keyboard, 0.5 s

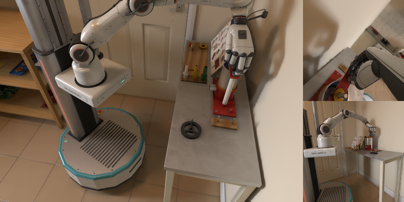R 385 601 785, 0 100 0, -4 0 -100, 20, tips 18 42 176, 34 82 178, 9 83 178, -15 61 79, -31 60 72. Base. Camera 1594, -1 71 70, 100 1 0

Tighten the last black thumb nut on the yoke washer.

> a1 e10 x15 thumb 1 0 -1
